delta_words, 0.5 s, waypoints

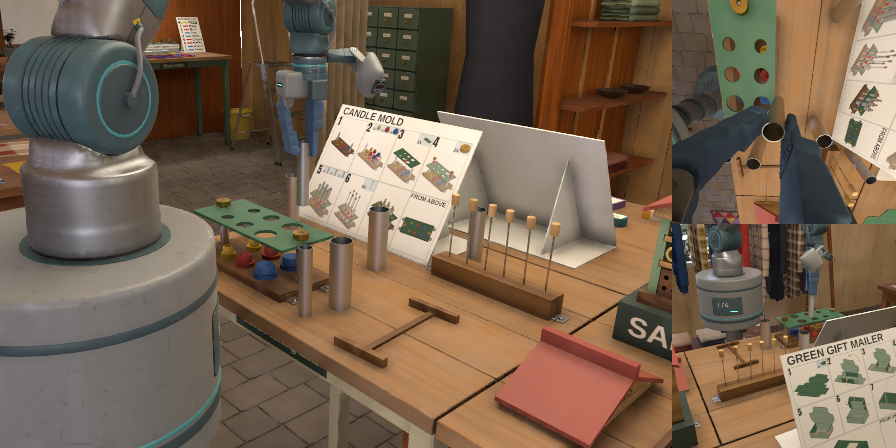R -45 280 1226, 1 100 -1, 88 0 48, 23. Base. Camera 522, 1 33 94, 100 -3 0

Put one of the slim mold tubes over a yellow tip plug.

R left 94 down 10 away 43 tipaway 0 close 22 B500500500
